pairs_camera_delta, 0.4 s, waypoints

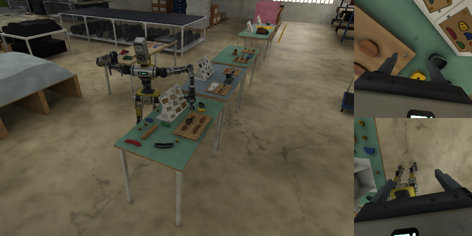R -625 -447 2260, -1 84 54, -99 -10 14, 110. L 161 -121 2470, -1 84 54, -1 -54 84, 77. Base. Camera 1313, 1 -84 -54

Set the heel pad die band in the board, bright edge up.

R: position x=+0 y=+0 z=+0 | L: position x=+16 y=-36 z=+84 rotation rx=+0.0 ry=+21.0 rz=+13.5 | base forward=+0 left=+0 turn_left=+0.0
